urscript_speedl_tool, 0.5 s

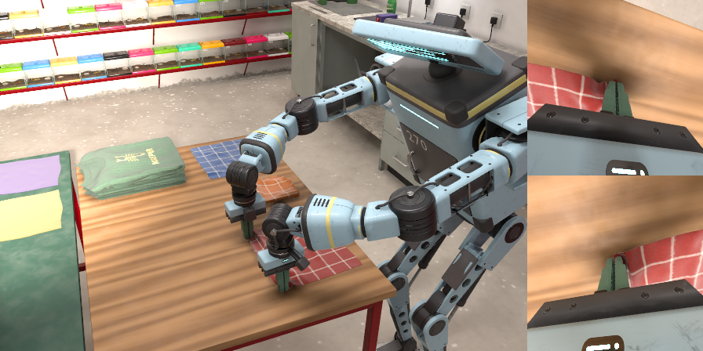R -63 900 1193, 4 100 1, 91 -5 40, 3. L 35 900 966, 4 100 2, -91 5 -40, 2. Base. Camera 1693, -1 50 86, 100 2 0

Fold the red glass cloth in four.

speedl(in_tool([-0.001, 0.015, -0.034, -0.01, 0.01, 0.00]), a=5) # right
rq_move(242) # right
speedl(in_tool([0.000, -0.014, -0.034, 0.02, -0.01, 0.00]), a=5) # left
rq_move(255) # left
set_base([0.000, 0.000, 0.000])
